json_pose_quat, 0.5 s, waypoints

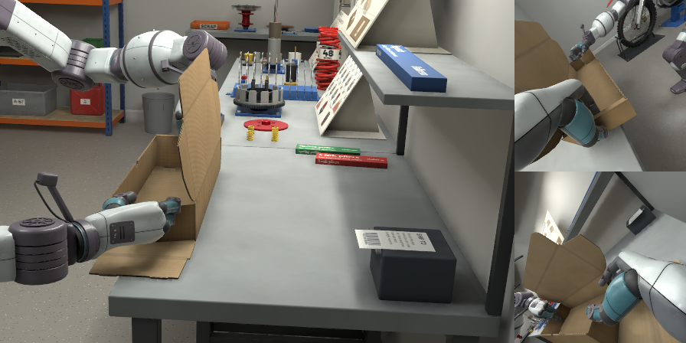R 642 -199 811, 1 99 -11, 100 -1 2, 31, tips 30 23 153, 25 94 154, 9 54 91. L 650 232 789, 1 1 -100, 1 100 1, 6, tips 22 -40 153, 24 -76 154, 9 -57 77. Base. Camera 867 -1323 1221, -3 96 -29, 100 5 4
{"right": {"position": [0.642, -0.199, 0.811], "rotation": [0.466, -0.525, -0.527, -0.479], "gripper": 0.031, "thumb": [0.030, 0.023, 0.153], "index": [0.025, 0.094, 0.154], "middle": [0.009, 0.054, 0.091]}, "left": {"position": [0.650, 0.232, 0.789], "rotation": [0.006, 0.005, 1.000, 0.003], "gripper": 0.006, "thumb": [0.022, -0.040, 0.153], "index": [0.024, -0.076, 0.154], "middle": [0.009, -0.057, 0.077]}, "base": [0.000, 0.000, 0.000]}

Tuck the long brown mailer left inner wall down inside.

{"right": {"position": [0.641, -0.198, 0.801], "rotation": [0.469, -0.528, -0.526, -0.475], "gripper": 0.038, "thumb": [0.021, 0.018, 0.153], "index": [0.022, 0.098, 0.154]}, "left": {"position": [0.651, 0.237, 0.792], "rotation": [0.001, 0.005, 1.000, -0.022], "gripper": 0.000, "thumb": [0.026, -0.076, 0.137], "index": [0.030, -0.043, 0.139], "middle": [0.009, -0.055, 0.079]}}
